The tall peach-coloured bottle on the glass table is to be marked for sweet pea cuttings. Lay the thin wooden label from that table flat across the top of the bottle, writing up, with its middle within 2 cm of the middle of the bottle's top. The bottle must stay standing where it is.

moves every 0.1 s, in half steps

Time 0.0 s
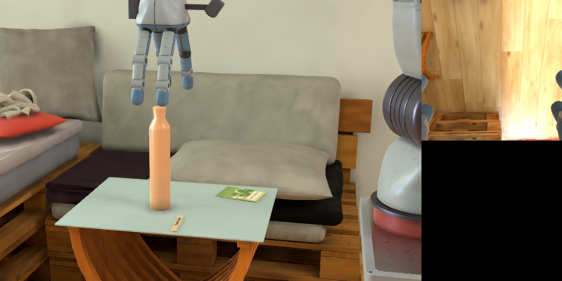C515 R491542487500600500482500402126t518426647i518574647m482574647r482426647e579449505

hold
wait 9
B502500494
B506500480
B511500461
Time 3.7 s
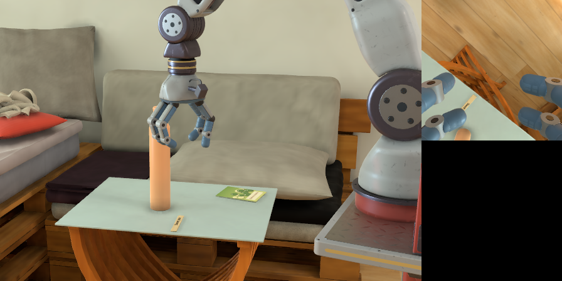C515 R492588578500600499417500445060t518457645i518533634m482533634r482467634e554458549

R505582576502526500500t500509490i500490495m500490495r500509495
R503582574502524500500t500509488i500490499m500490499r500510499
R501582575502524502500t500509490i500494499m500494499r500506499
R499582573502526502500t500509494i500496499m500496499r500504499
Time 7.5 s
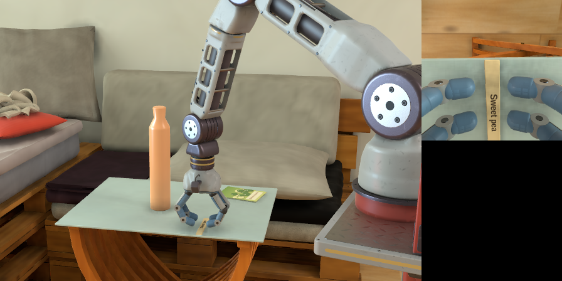C515 R500650621500600500401500515029t518478631i518522630m482522630r482478630e529502594

R501502510
R499502510
R499504510
R501504510
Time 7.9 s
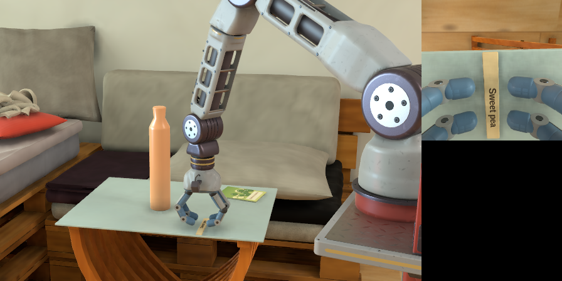C515 R500651623500600500401500515029t518478631i518522630m482522630r482478630e530503595

R503506506
R500508502
R500510500
R500510500
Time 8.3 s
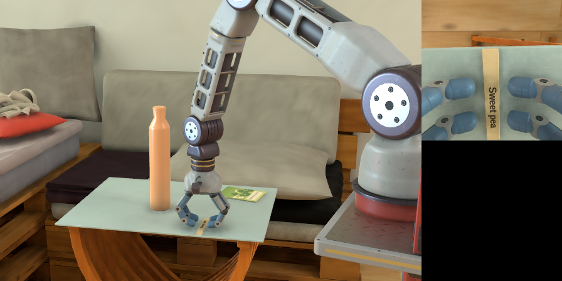C515 R501652624500600500401500515029t518478631i518522630m482522630r482478630e530504596

R500508500
R500508500
R500506500
R500506500
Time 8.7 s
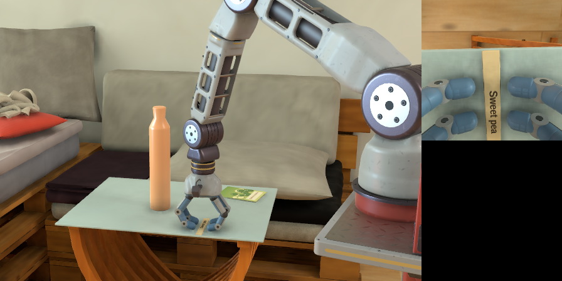C515 R501654624500600500401500515029t518478631i518522630m482522630r482478630e529505596

R500506500
R500508500
R500500500
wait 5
R500502500i500499500m500499500r500501500
R500504500t500504500i500495500m500495500r500505500
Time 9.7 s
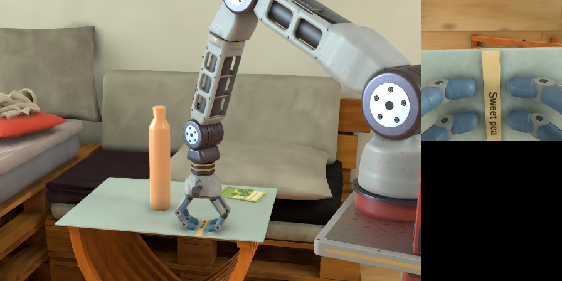C515 R501654624500600500401500515028t518478631i518522630m482522630r482478630e529506597

hold
Rt500504500i500495500m500496500r500504500
Rt500503500i500496500m500496500r500504500
Ri500496501m500496501r500504501
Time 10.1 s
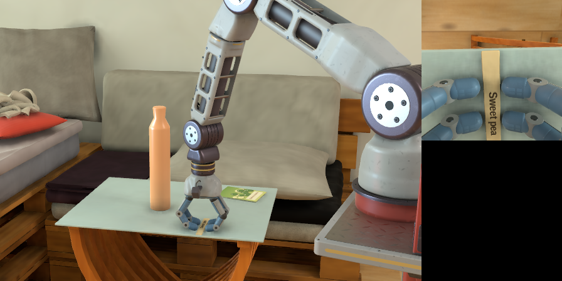C515 R501654624500600500401500515018t518483630i518516630m482517630r482483630e529506597

Rt500503501i500496501m500496501r500504501
Rt500503501i500496501m500496501r500504501
Rt500504500i500495500m500495500r500505500
Rt500499500i500499500m500499500r500501500
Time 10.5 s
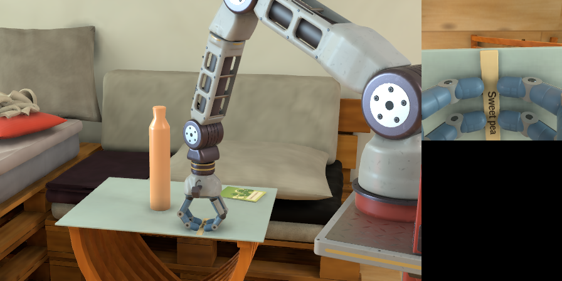C515 R501654624500600500401500515011t518486631i518513631m482513631r482486631e529506597

Rt500501499i500496498m500496498r500504498
R500496500t500502498i500495497m500495497r500506497
R500486500
R500476500
R500470500r500506497
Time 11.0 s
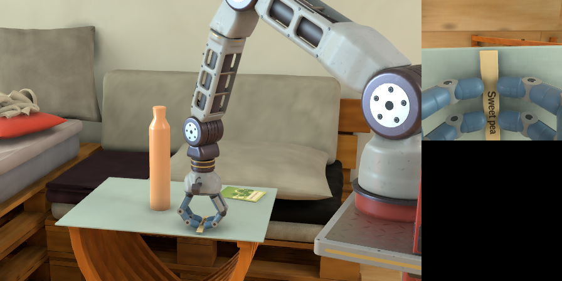C515 R501652624500600500401500515011t518486630i518512631m482513631r482486631e530504596

R500460500
R500450500
R498434502
R496420503
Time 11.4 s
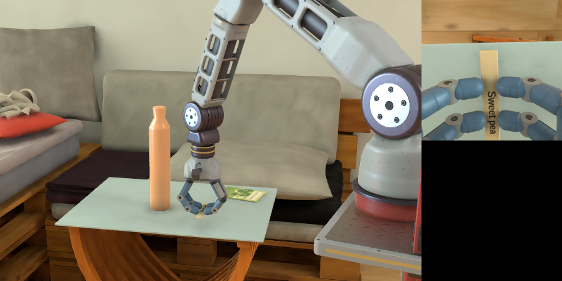C515 R501641624500600500401500515011t518486630i518512631m482513631r482486631e533496593

R493404507
R491396509
R486394516
R483394519
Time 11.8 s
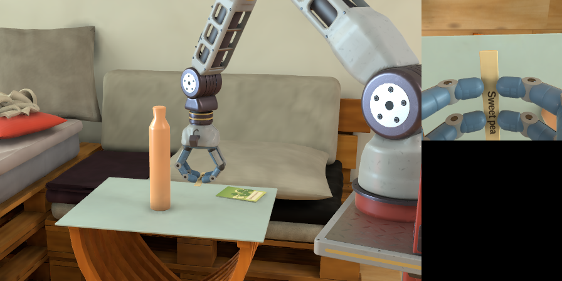C515 R499620626500600500401500515011t518486630i518512631m482513631r482486631e540483586

R479396523
R476398528
R471402535
R465404538
